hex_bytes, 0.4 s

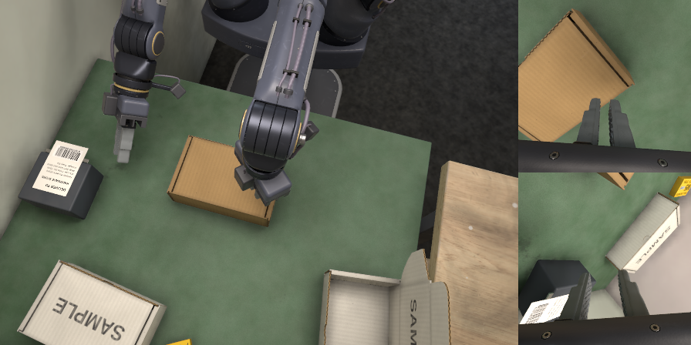R -269 688 303, -26 63 -73, 47 -58 -67, 30. L 2 680 225, -7 100 -4, 49 0 -87, 10. Base. Camera 1629, 1 93 35, 100 -1 0

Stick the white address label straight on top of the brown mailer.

6DA5F77E56466B3A9CB9980480A7FA800800800FFF800800800
